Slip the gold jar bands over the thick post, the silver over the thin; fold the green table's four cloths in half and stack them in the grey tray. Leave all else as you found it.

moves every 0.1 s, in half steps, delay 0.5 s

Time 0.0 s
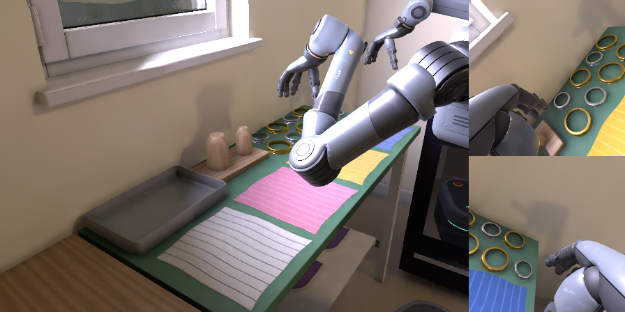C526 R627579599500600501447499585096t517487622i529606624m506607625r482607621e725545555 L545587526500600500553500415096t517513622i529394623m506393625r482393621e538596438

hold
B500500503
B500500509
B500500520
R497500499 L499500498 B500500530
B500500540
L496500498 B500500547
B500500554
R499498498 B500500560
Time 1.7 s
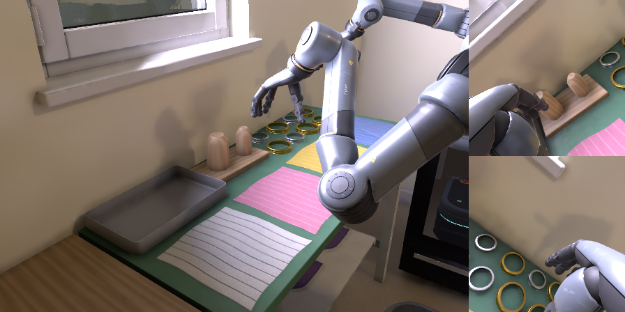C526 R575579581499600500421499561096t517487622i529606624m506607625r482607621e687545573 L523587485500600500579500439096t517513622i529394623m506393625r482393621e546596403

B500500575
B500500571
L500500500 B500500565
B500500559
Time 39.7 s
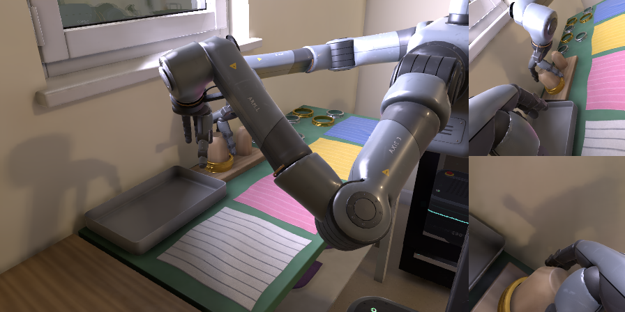C526 R482618514498600502426497567096t517487622i529606623m506607624r487540567e576561546 L478586436500600500505500400096t517513622i529394623m506393625r482393621e538586371

hold
Rr500501500
hold
hold
Rr500501500
Rr500500499
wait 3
Rr500500499
hold
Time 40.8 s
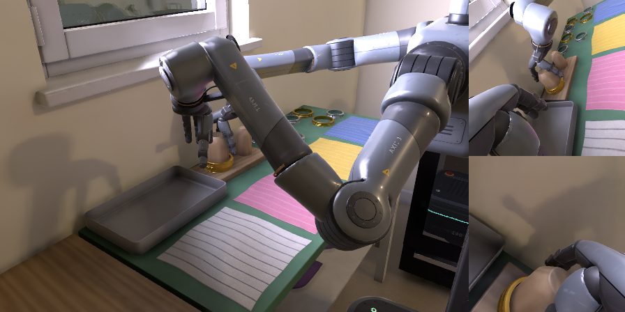C526 R482618514498600502426497567096t517487622i529606623m506607624r487541568e576561546 L478586436500600500505500400096t517513622i529394623m506393625r482393621e538586371

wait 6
Rr500500501
hold
hold
hold
Rr500499500
hold
hold
hold
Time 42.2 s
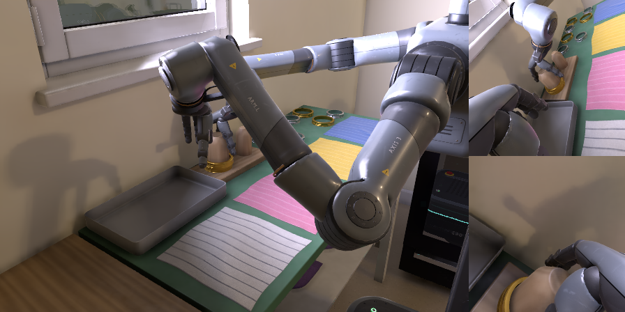C526 R481618515498600501426497567096t517487622i529606623m506607624r487540567e576561546 L478586436500600500505500400096t517513622i529394623m506393625r482393621e538586371

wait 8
Rr500501500
hold
hold
R500486496
R498470497
R499450498r500499500
R504438502
R513436513
R525448527501502497500
R543470544499504498500
R560490557500506500500e551504565
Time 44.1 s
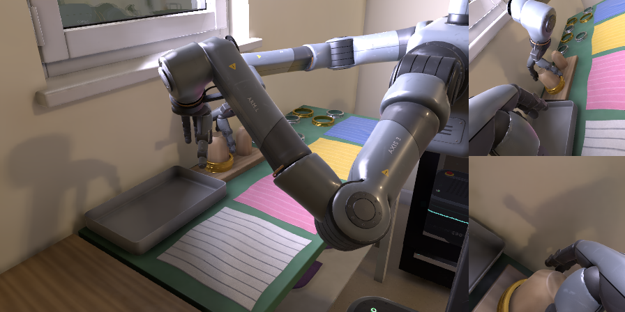C526 R481615514498600501426497567096t517487622i529606624m506607624r487541567e576559547 L477587436500600500505500400096t517513622i529394623m506393625r482393621e538586371

R570500566500508500500e558510566
R570504566499508498500
R570504566499506498500
R570504566501506497500
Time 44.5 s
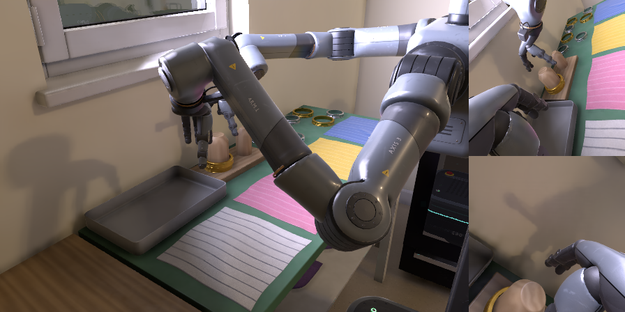C526 R484602517498600502426497567096t517487622i529606624m506607624r487540567e577553551 L477587436500600500505500400096t517513622i529394623m506393625r482393621e538586371

R572504566501508497500
R570504566500508500500
R570506566500506500500e578502537
R570504566499506498500
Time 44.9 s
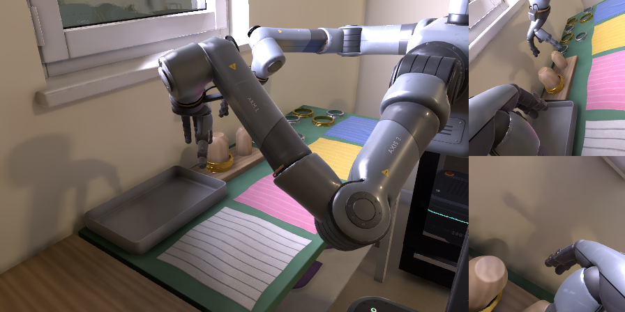C526 R498601530498600501430497571096t517487622i529606624m506607624r487540567e590554565 L478587436500600500505500400096t517513622i529394623m506393625r482393621e538586371

R571504567499508498500
R570504566499508498500
R570508566499506498500
R565512566502506499500
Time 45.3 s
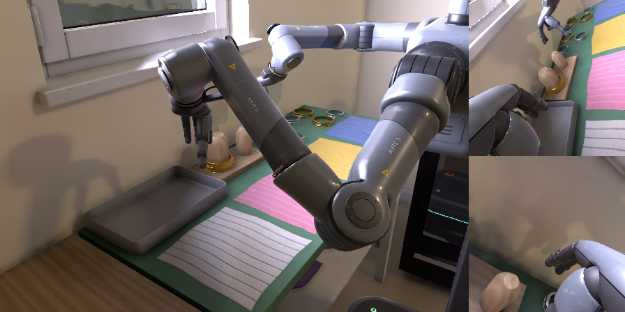C526 R514602545498600502433497575096t517487622i529606624m506607624r487540567e606552576 L477587436500600500505500400096t517513622i529394623m506393625r482393621e538586371

R566520568502508499500
R563522567499508498500
R563522567499506498500
R564524569500506500500
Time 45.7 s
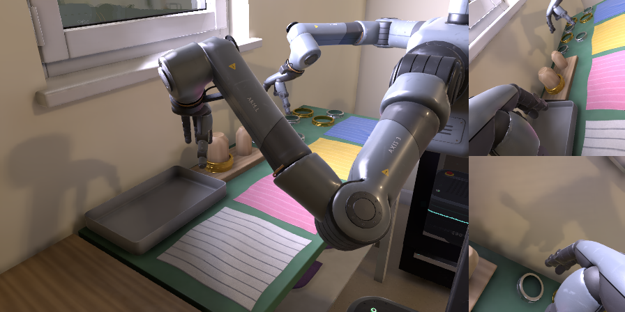C526 R529603559498600502437498578096t517487622i529606624m506607624r487540567e625551583 L477587436500600500505500400096t517513622i529394623m506393625r482393621e538586371

R563524567500506500500
R565522566500508500500
R565522566500508500500
R564524569500508500500
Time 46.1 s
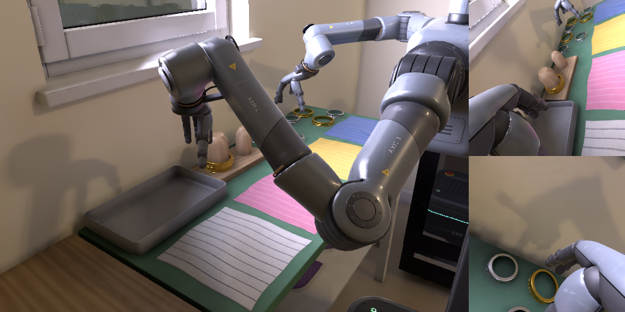C526 R544607574499600502441497581096t517487622i529606624m506607624r487540567e643546584 L477587436500600500505500400096t517513622i529394623m506393625r482393621e538586371

R563524567500506500500
R565524566500506500500
R563524567500508500500
R559524563500508500500
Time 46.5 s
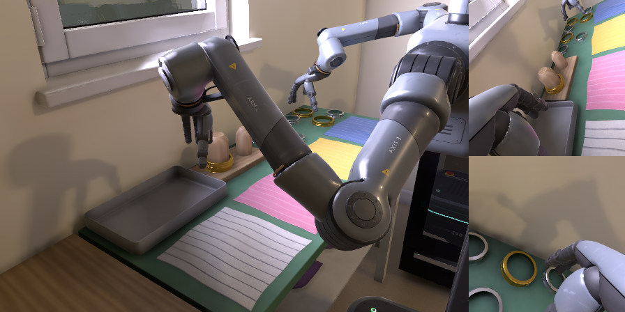C526 R558612589499600502445497584096t517487622i529606624m506607624r487540567e658540581 L478586436500600500505500400096t517513622i529394623m506393625r482393621e538586371

R542532547
R525540530
R510540517
R503530510
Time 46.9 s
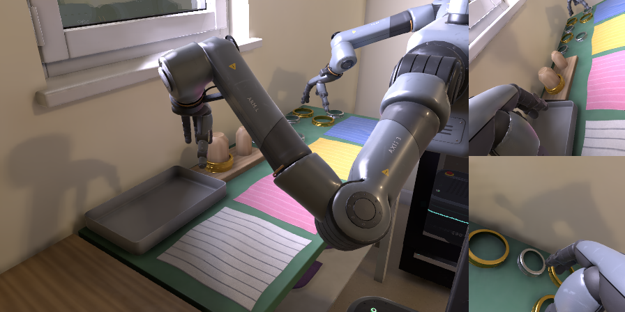C526 R573617604499600502450498586096t517487622i529606624m506607624r487540567e668534577 L477587436500600500505500400096t517513622i529394623m506393625r482393621e538586371

R502516503
R500504500
hold
hold
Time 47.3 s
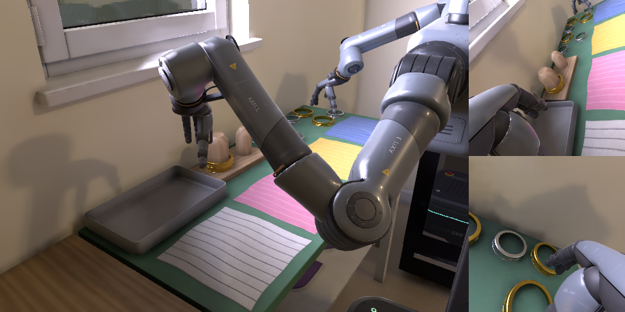C526 R582624615499600502453498588096t517487622i529606624m506607624r487540567e671533575 L478586436500600500505500400096t517513622i529394623m506393625r482393621e538586371

hold
hold
hold
hold
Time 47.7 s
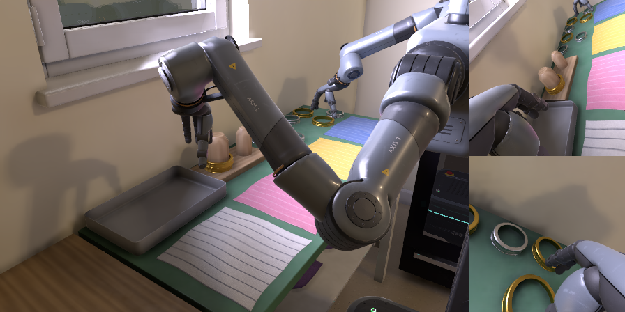C526 R583629616499600502453498588096t517487622i529606624m506607624r487540567e670536576 L477587436500600500505500400096t517513622i529394623m506393625r482393621e538586371

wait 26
R501508502
R501518502
R499524503
R499524503
R501524502
R500522500
R500516500
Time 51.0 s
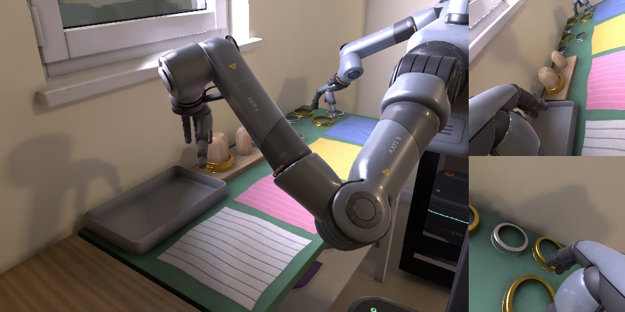C526 R583629616499600502453497588096t517487622i529606624m506607624r487540567e670536576 L477587436500600500505500400096t517513622i529394623m506393625r482393621e538586371

R501512502
R501506502
R500502500
hold
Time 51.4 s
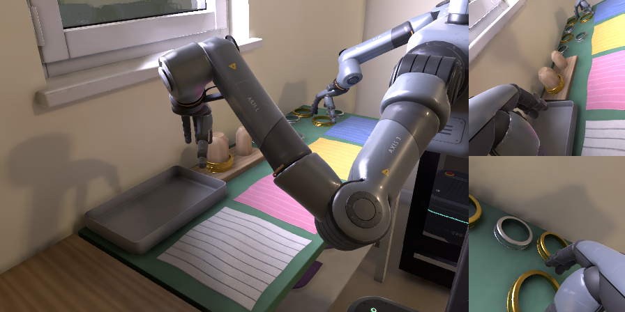C526 R582634617499600502453498588096t517487622i529606624m506607624r487540567e668539577 L477587436500600500505500400096t517513622i529394623m506393625r482393621e538586371

hold
hold
hold
Rt500511502i500496501m500495500
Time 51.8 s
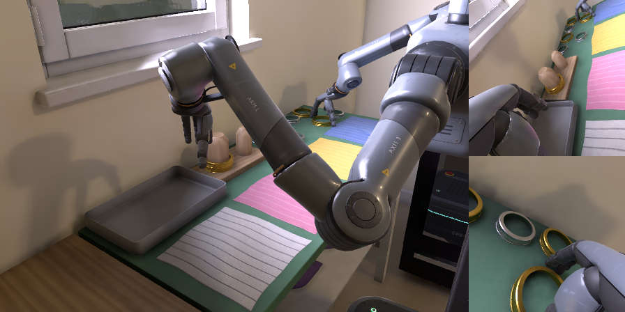C526 R582637617499600502453498588096t517487622i529606624m506607624r487540567e667541578 L477587436500600500505500400096t517513622i529394623m506393625r482393621e538586371

Rt500516502i499490501m500489500
Rt500511501i499489501m500488500
Ri499489500m500488500
Rt500501501i500500501m500500501
Rt500507501i500500501m500500501r500501498
Rt501512502i500498501m500498500r500500497
Ri500495501m500495500
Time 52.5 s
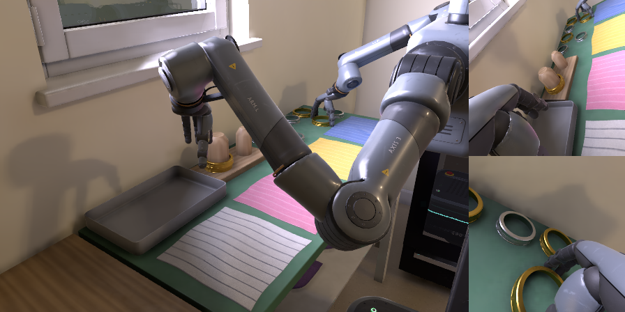C526 R582637617499600502453498588084t517499624i528599625m506600624r487540567e667541578 L477587436500600500505500400096t517513622i529394623m506393625r482393621e538586371

Ri500494501m500494500r500500497
Rt500509501m500494500r500500497
Rt500510501i500496501m500495500r500500497
Rr500500497
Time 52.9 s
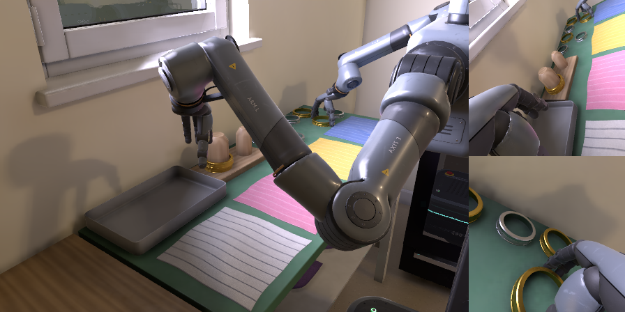C526 R582637617499600502453498588083t516498624i528598625m506599625r487540566e667541578 L477587436500600500505500400096t517513622i529394623m506393625r482393621e538586371

hold
Rr500501497
hold
R500492500
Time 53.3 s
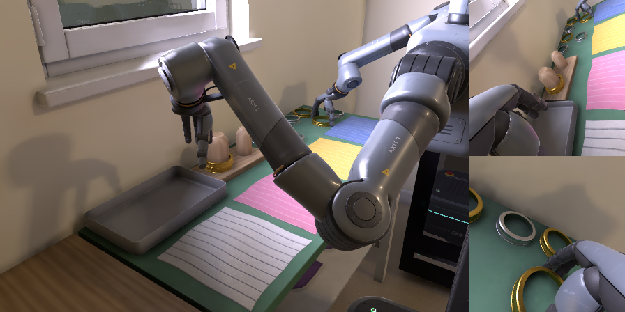C526 R582637617499600502453498588082t516499624i528597625m506598625r487540562e667541578 L477587436500600500505500400096t517513622i529394623m506393625r482393621e538586371

R500480500r500501499
R497464499
R496448498
R491442489
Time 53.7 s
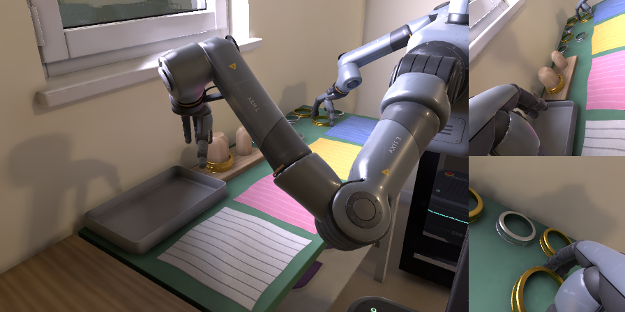C526 R582637617499600502453498588082t516499624i528598625m506598625r487541558e667541578 L477587436500600500505500400096t517513622i529394623m506393625r482393621e538586371

R475444473500498500500
R460452456500496500500
R449464446499494498500
R442470439499492498500
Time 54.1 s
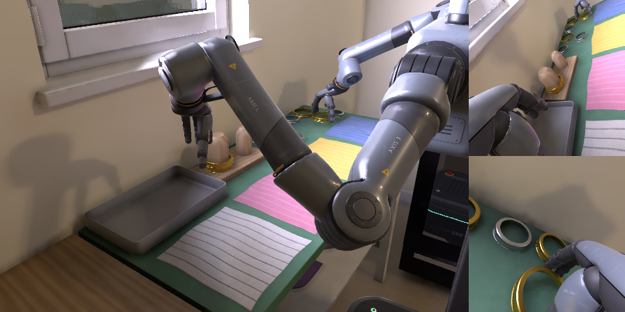C526 R582631617499600502453497588082t516499624i528598625m506598625r487542557e668538577 L477587436500600500505500400096t517513622i529394623m506393625r482393621e538586371

R439470437500492500500
R441470437500494500500
R441470437500494500500e461516516
R441470437500494500500e454514516
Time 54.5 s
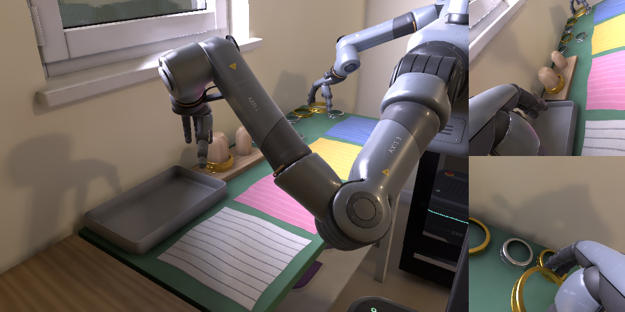C526 R576620610499600503451497587082t516499624i528598625m506598625r487542557e669534576 L478586436500600500505500400096t517513622i529394623m506393625r482393621e538586371

R439472437500492500500
R439476437500492500500
R440478438498494501500
R440480438500494500500
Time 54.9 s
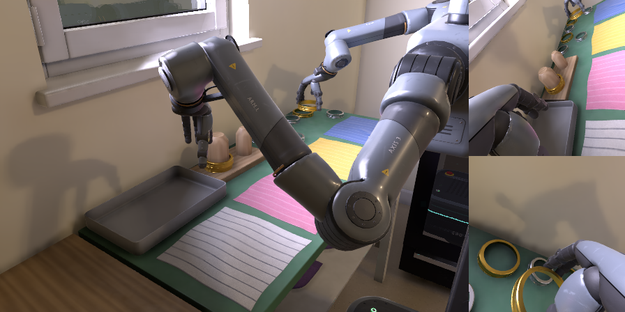C526 R563613596499600502446498584082t516499624i528598625m506598625r487542557e663538579 L478587436500600500505500400096t517513622i529394623m506393625r482393621e538586371

R439482437500492500500
R436482436500492500500
R437484438500494500500
R439484437500494500500
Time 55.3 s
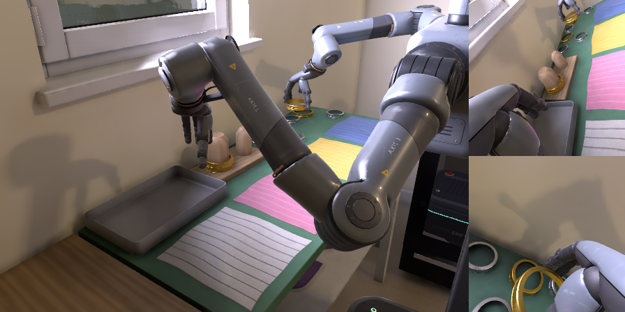C526 R549608582499600502442497581082t516499624i528598625m506598625r487542557e652543583 L477587436500600500505500400096t517513622i529394623m506393625r482393621e538586371

R439486437501494502500
R437488438501492502500
R437490438500492500500
R436494436500494500500
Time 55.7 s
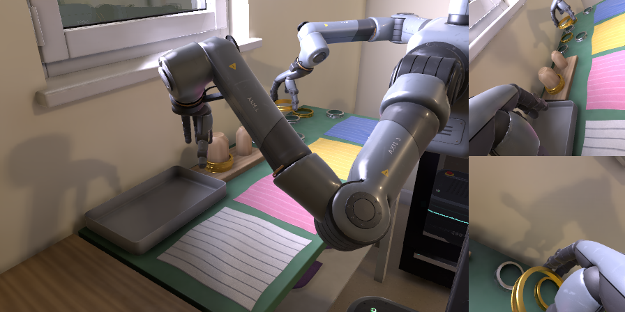C526 R535603568499600502438498578082t516499624i528598625m506598625r487542557e636548584 L477586436500600500505500400096t517513622i529394623m506393625r482393621e538586371

R437498438501494502500
R435498439501494502500
R434498437498494501500
R436498436498494501500
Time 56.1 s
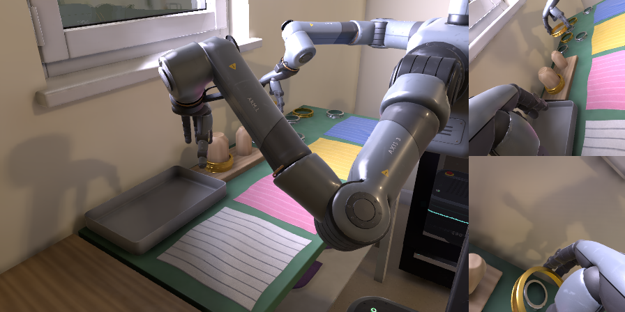C526 R521601554499600502434498575082t516499624i528598625m506598625r487542557e618551581 L477587436500600500505500400096t517513622i529394623m506393625r482393621e538586371

R437498438501494502500
R437498438501492502500e442506446
R437500438
R443502443499496503500
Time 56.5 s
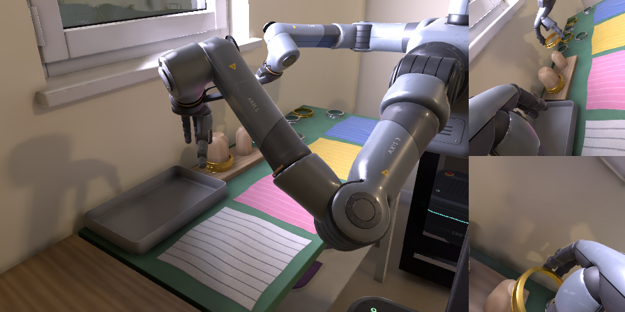C526 R507600540499600502431498572082t516499624i528598625m506598625r487542557e601552574 L477587436500600500505500400096t517513622i529394623m506393625r482393621e538586371

R451510450501496502500
R463514462501496502500
R475516473
R485512486
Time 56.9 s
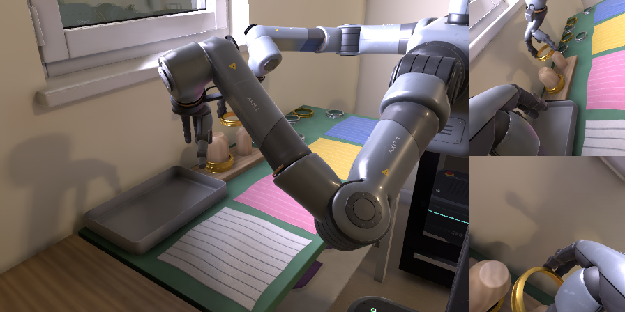C526 R492600526499600502427498569082t516499624i528598625m506598625r487542557e586553562 L477586436500600500505500400096t517513622i529394623m506393625r482393621e538586371

R494504494
R499500498
hold
hold
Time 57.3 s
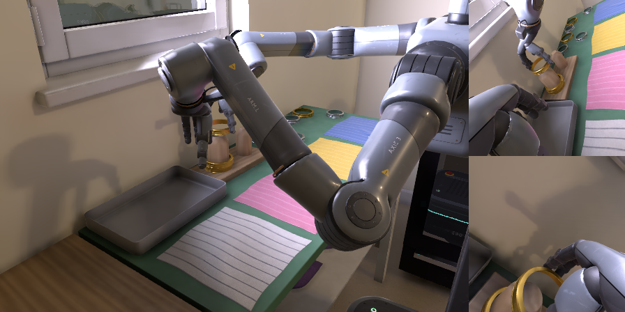C526 R482602515499600502425498567082t516499624i528598625m506598625r487542557e577553550 L477587436500600500505500400096t517513622i529394623m506393625r482393621e538586371

R501502502
R501506502
R500510500
R500512500
R502510499
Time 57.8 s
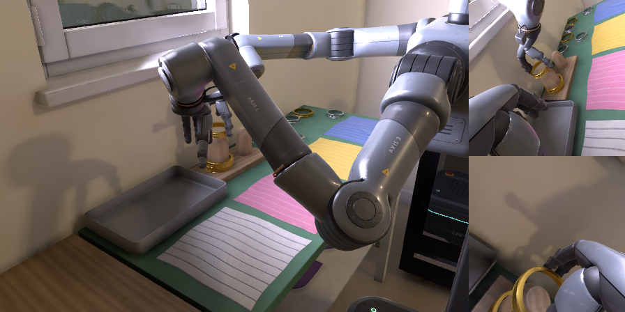C526 R481604514498600502425497567082t516499624i528598625m506598625r487542557e575553547 L477587436500600500505500400096t517513622i529394623m506393625r482393621e538586371

R502510499
R500512500
R501512502
R501512502
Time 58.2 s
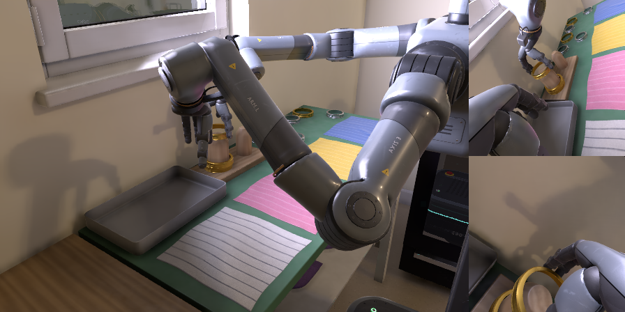C526 R481605514498600502425497567082t516499624i528598625m506598625r487542557e575554547 L477587436500600500505500400096t517513622i529394623m506393625r482393621e538586371

R500510500
R500510500
R500510500
R500510500
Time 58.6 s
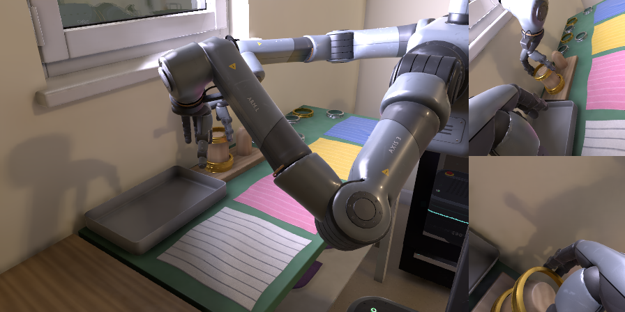C526 R481608514498600502425497567082t516499624i528598625m506598625r487542557e575555547 L477587436500600500505500400096t517513622i529394623m506393625r482393621e538586371

R500510500
R502510499
R502510499
R500512500
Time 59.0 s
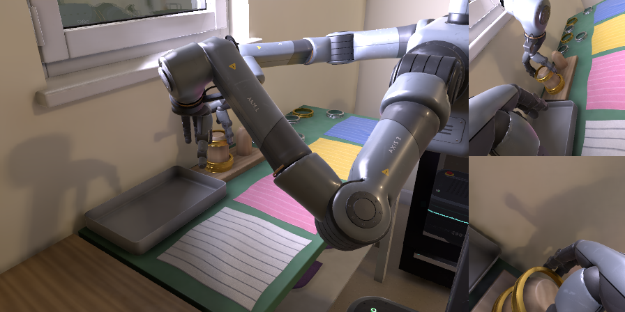C526 R481610514498600502425497567082t516499624i528598625m506598625r487542557e575556547 L477587436500600500505500400096t517513622i529394623m506393625r482393621e538586371

R501512502
R501510502e503512501
R500510500
R500512500
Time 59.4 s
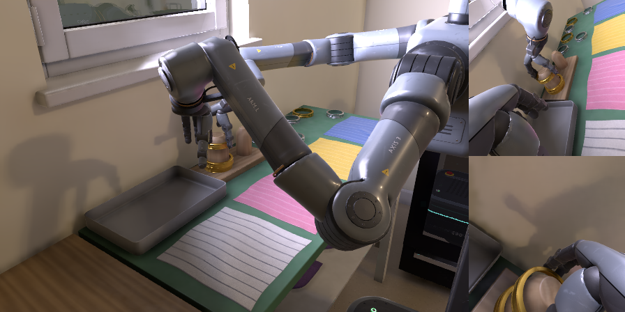C526 R481613514498600502425497567082t516499624i528598625m506598625r487542557e575557547 L477587436500600500505500400096t517513622i529394623m506393625r482393621e538586371

R500510500
R502508499
hold
hold
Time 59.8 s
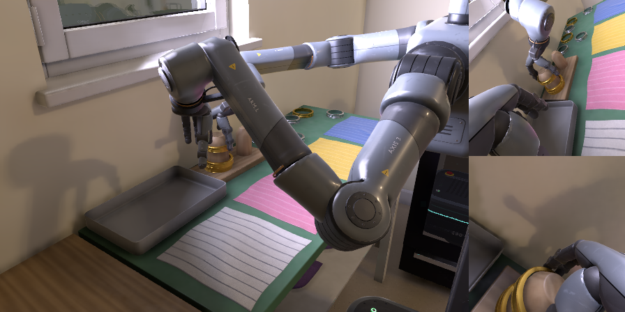C526 R481615514498600502425497567082t516499624i528598625m506598625r487542557e575559547 L477587436500600500505500400096t517513622i529394623m506393625r482393621e538586371

R500500500
hold
Rt501508501i500497500m500497500r500501499
Rt500503500i500499500m500499500r500501500
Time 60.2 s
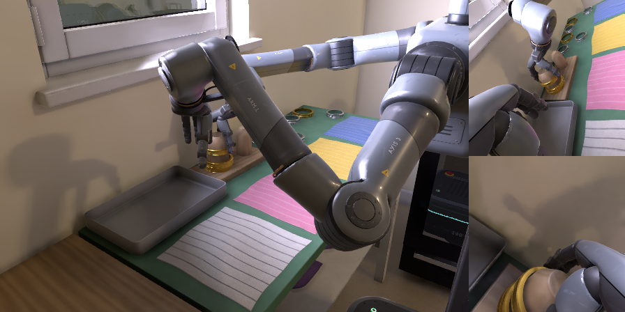C526 R481617514498600502425497567082t516499624i528598625m506598625r487542557e576560546 L477587436500600500505500400096t517513622i529394623m506393625r482393621e538586371

Rt500499500i500501500m500501500r500499500
Rt500498500i500501500m500501500r500499501
Rt500498500i500502500m500502500
Rt500498500i500502500m500502500
Rt500494499i500505499m500506500r500500501
Rt501492498i500505499m500506500r500499505
Rr500499505
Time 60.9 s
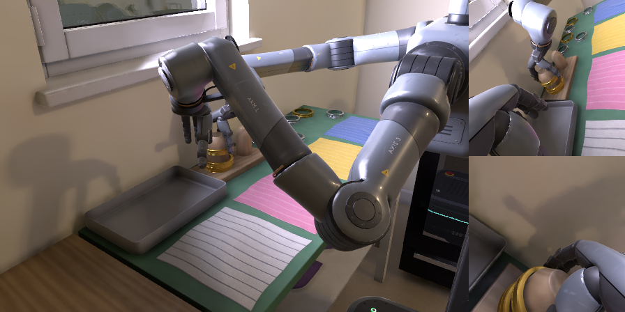C526 R481617514498600502425497567084t516498624i528599625m506599625r486543557e576560546 L477587436500600500505500400096t517513622i529394623m506393625r482393621e538586371

Rt501496499r500499506
Ri500501500r500499505
Rt500499500
Rr500500502
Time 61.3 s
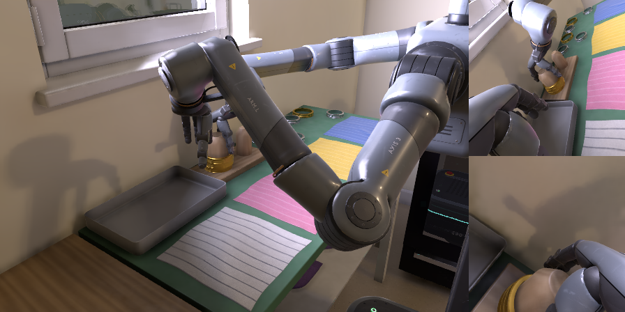C526 R481617514498600502425497567091t516494624i529602625m506602625r487542558e576560546 L477587436500600500505500400096t517513622i529394623m506393625r482393621e538586371

hold
hold
hold
hold
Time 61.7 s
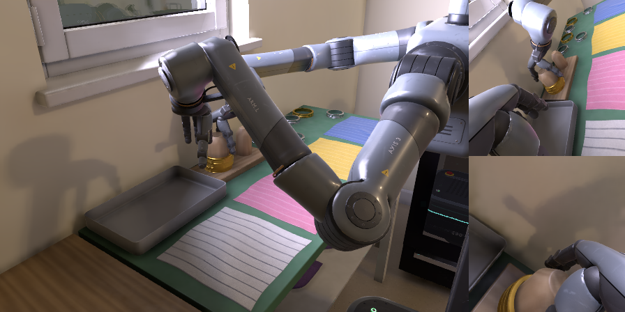C526 R481617514498600502425497567096t517488622i529605624m506607625r487540565e576560546 L477587436500600500505500400096t517513622i529394623m506393625r482393621e538586371

hold
R500486500r500500501
R500468500
R500450500
R501438502500502500500
R509438511500506500500
R519446524500512500500
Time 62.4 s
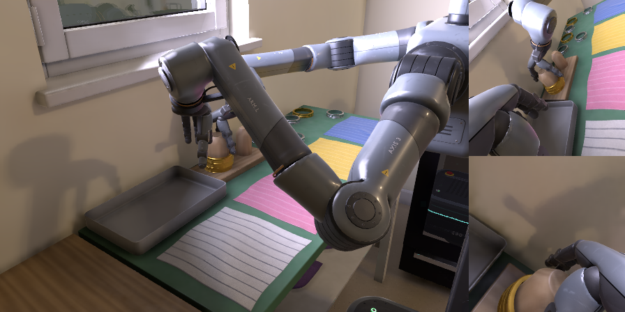C526 R481617514498600502425497567096t517487622i529606623m506607625r487540566e576560546 L477587436500600500505500400096t517513622i529394623m506393625r482393621e538586371

R533470543500522500500e517492529
R546490557498530501500e523504535
R550502561498534501500e531506540
R551506562500534500500
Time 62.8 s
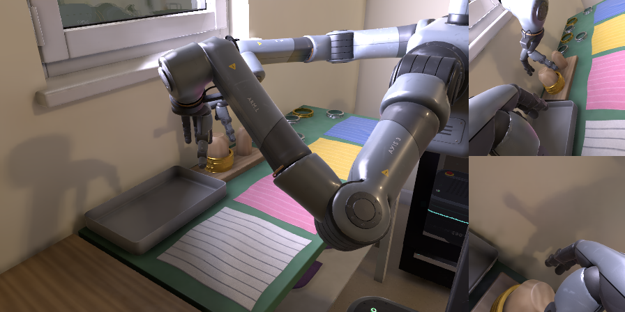C526 R481605514498600502426497567096t517487622i529606623m506607625r487540567e575555547 L477587436500600500505500400096t517513622i529394623m506393625r482393621e538586371

R552506564500534500500
R552506564500536500500e531486535
R551506565499536498500e528480532
R551506565499534498500e530480531
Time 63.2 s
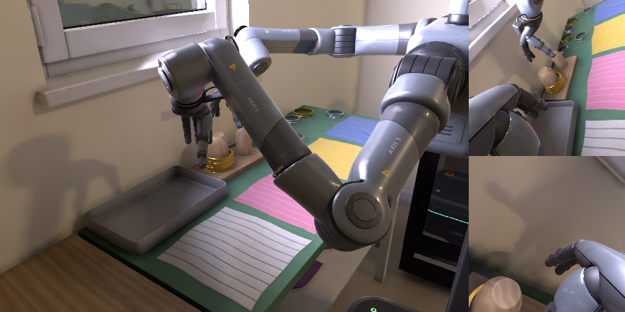C526 R489600524497600501440497580096t517487622i529606623m506607625r487540567e579552554 L477587436500600500505500400096t517513622i529394623m506393625r482393621e538586371

R551508565500534500500e532482530
R550510568500532500500
R546518573500526500500
R543526579500520500500
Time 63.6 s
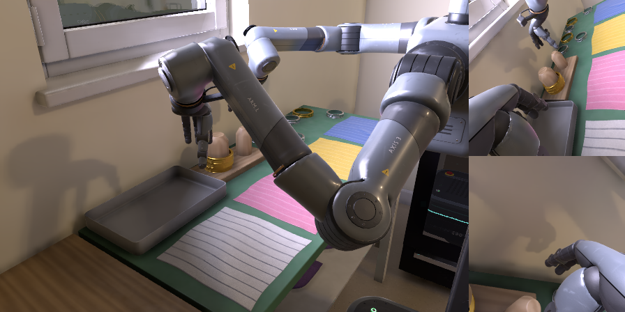C526 R501601539497600502463497593096t517487622i529606623m506607625r487540567e586552562 L477587436500600500505500400096t517513622i529394623m506393625r482393621e538586371

R541530580500518500500
R541532580500518500500
R541532580500518500500
R539530581500518500500
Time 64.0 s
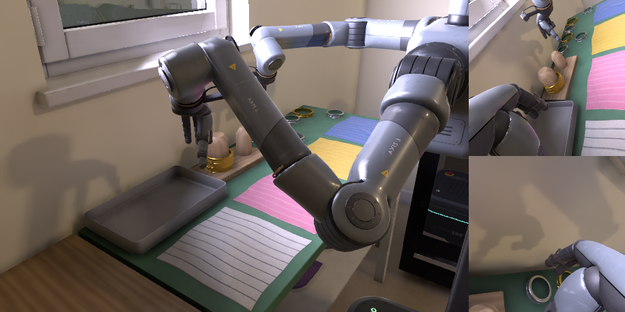C526 R512603553496600502487498599096t517487622i529606623m506607625r487540567e594549569 L477587436500600500505500400096t517513622i529394623m506393625r482393621e538586371

R539530581500518500500
R541532580501518502500
R540532579503518501500
R537532573500516500500
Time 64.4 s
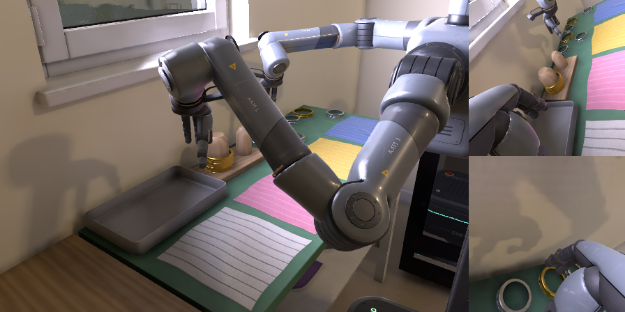C526 R521610571496600502501498600096t517487622i529606623m506607625r487540567e604550576 L477586436500600500505500400096t517513622i529394623m506393625r482393621e538586371

R527538556500512500500
R517542536
R509538518
R503528510
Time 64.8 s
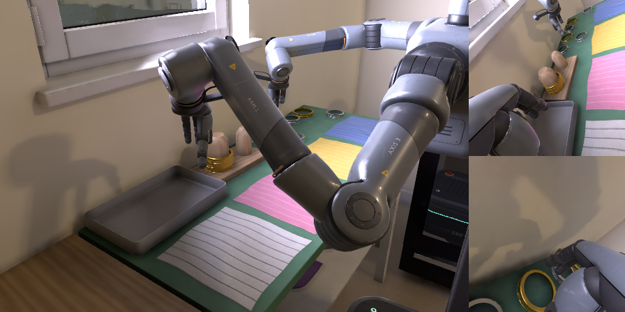C526 R530617589496600503515498599096t517487622i529606623m506607625r487540567e613551580 L477587436500600500505500400096t517513622i529394623m506393625r482393621e538586371

R501516502
R500506500
hold
hold
